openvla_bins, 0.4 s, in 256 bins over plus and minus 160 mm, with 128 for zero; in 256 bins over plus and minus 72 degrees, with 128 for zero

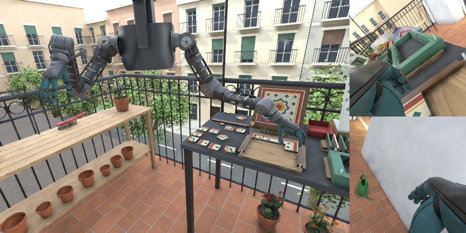R -451 -82 712, 6 93 36, -8 37 -93, 96, tips 15 -12 123, 21 106 124, 4 106 125, -13 107 122. L 583 133 886, 23 94 25, -78 2 63, 60, tips 15 -11 124, 24 -86 126, 7 -85 125, -10 -40 66. Base. Camera 533, -6 -93 -36

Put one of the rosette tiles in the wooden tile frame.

128 128 128 128 128 128 255 128 128 128 128 128 128 128 128 128 128 128 128 72 114 156 140 171 153 165 128 130 128 128 128 128 128 128 128 128 128 128 128 128 128
